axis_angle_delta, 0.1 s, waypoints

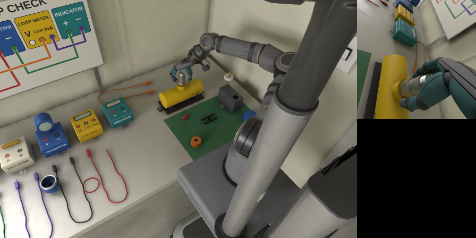R 536 -60 128, 1 -2 -100, 59 81 -2, 45, tips 12 10 105, 18 68 105, 4 68 105. Base. Camera -177 400 882, 54 -34 -77, -52 -85 0

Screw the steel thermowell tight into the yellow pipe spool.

position: -0.2 -0.1 -0.1; rotation: 0.02 0.01 1.00 52.8; gripper: 3.5; thumb: 0.0 0.5 0.0; index: 0.0 -0.5 0.0; middle: 0.0 -0.5 0.0
base: 0.0 0.0 -0.1
